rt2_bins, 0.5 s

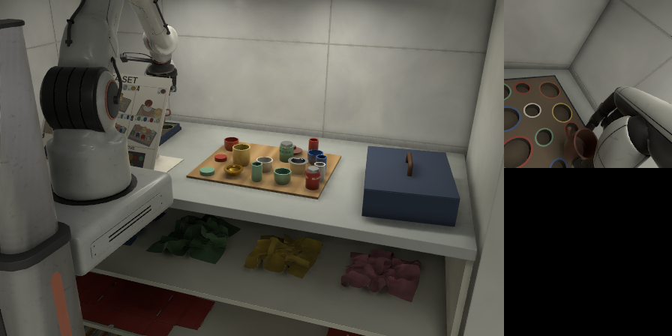R 741 306 99, 1 2 -100, 80 61 2, 33, tips 22 29 177, 22 103 178, 9 64 89, -15 60 80, -31 59 72. Base. Camera -620 -633 580, 84 36 -40, 39 -92 0

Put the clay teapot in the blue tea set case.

0 132 182 128 129 127 90 222 128 128 128 128 128 128 128 128 128 128 128 128 128 128 128 128 128 128
